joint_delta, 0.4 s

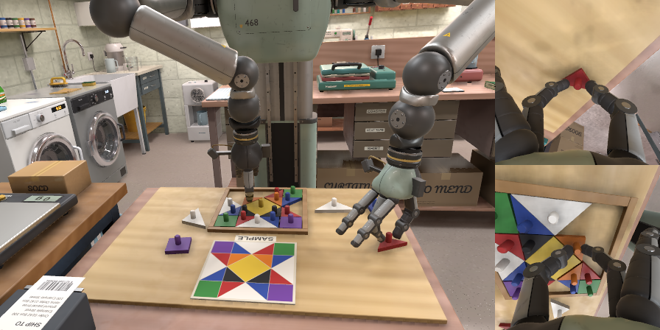R joints 86 12 -122 115 -62 -11 -3, 319 -52 840, -10 -3 -99, -97 -22 11, 9, tips 0 -15 145, 23 93 137, 0 12 147, -23 95 136. L joints 83 50 -115 102 -55 -10 82, 484 265 839, 6 -9 -99, -54 84 -10, 23, tips 0 21 145, 23 -103 129, 0 -19 147, -23 -102 129. Torso joints 812. Base. Camera 1147 122 1243, -91 -19 -36, -18 98 -6

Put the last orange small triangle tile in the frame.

R498499500495501501496491t500503499i500503498m500497499r500500500 L498501500503504494500496t500497500i500500500m500504500r500500500 B500500500
